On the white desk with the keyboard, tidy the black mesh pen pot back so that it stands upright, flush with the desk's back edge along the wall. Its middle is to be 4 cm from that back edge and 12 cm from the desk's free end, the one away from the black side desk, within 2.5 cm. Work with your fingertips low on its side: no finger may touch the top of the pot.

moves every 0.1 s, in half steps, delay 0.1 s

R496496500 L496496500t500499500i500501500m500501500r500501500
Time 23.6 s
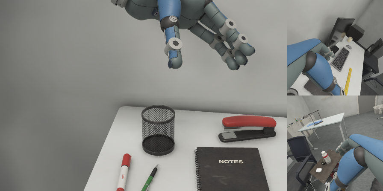C529 R421618343573567489480505402153t526483696i537667699m507668700r478668694e329481368 L532601473539553425417485447154t526517696i537333699m507332700r478331694e469460498

L492498498504502500500t500491502i500509501m500509500r500509500
L486500493508506500500t500490502i500513501m500512500r500512500
L475504485518510499500t500492501i500506500m500512500r500512500
R498498500 L463508476528516499500t500495500i500505500m500505500r500505500
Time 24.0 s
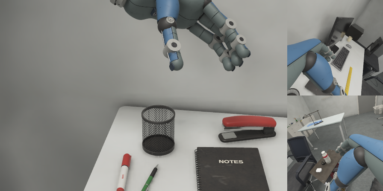C529 R421618343573567489481505402153t526483696i537667699m507668700r478668694e329481368 L530601472537556426415487448139t527508698i537345700m507343700r478342694e468460496

L455512472534520499500t500497500m500503500r500503500
L449514474536522498500t499500500i500502500m500501500
L449518482538522498500t500496501i500503501m500503500
L449520486538522498500t500498500i500500501m500501500e430510407
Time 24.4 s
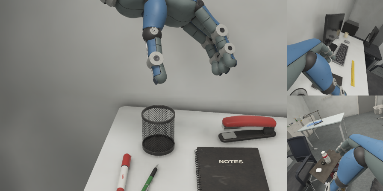C529 R421618343573567489480505402153t526483696i537667699m507668700r478668694e329481368 L522605468529571435409498458133t526505698i537347700m507347700r478346694e458458483

L448522490538522498500t500498500i500502500
L448524494536520498500t500496500i500504500m500501500
L450526500536520498500t500492501i500505500m500503500
L452528504536522498500t500502499i500497499m500499500
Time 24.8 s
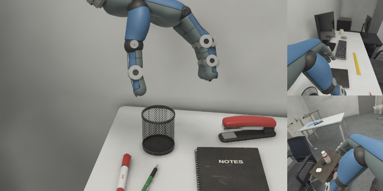C529 R421618343573567489480505402153t526483696i537667699m507668700r478668694e329481368 L512611467522585451404508471125t527500699i537351700m507348699r478346694e445460467

L454530508536522500500
L456532510538522500500
L458534512538522498500i500499500e446536442
L461536514538522498500e466530461
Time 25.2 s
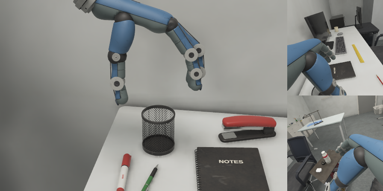C529 R421618343573567489480505402153t526483696i537667699m507668700r478668694e330481368 L504618469516594470402513488130t526503698i537348699m507347700r478346694e434465455

L465540516536520498500e487524475
L469544515536520498500e495524480
L472548511536522500500e497528480
L476550509536522500500e497532478
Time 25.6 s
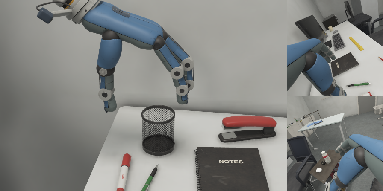C529 R421618343573567489480505402153t526483696i537667699m507668700r478668694e330481368 L498627473515598492401516505131t526503698i537347699m507347699r478346694e429471448

L480552505536522500500e497538474
L484554501536522498500e497544472
L488556497536522498500e493548468
L492558492536522498500e491552466
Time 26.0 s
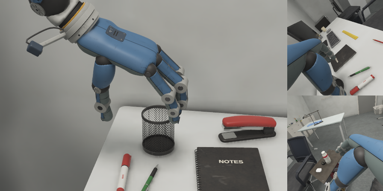C529 R421618343573567489480505402153t526483696i537667699m507668700r478668694e330481368 L495637475516598513404513523131t526503698i537347699m507347699r478346694e428477444

L494558494536522498500e491556466
L498558498536522498500e493560468
L500558504534520499500e503562474
L504560510534520499500e515564479
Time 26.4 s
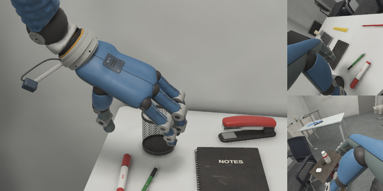C529 R421618343573567489480505402153t526483696i537667699m507668700r478668694e330481369 L495649476520592534408505539131t526503698i537347699m507347699r478346694e427488438

L511556526524516499500e550560498
L520548541512510499500e573554513
L520534547e575540521
L518520539e555528518
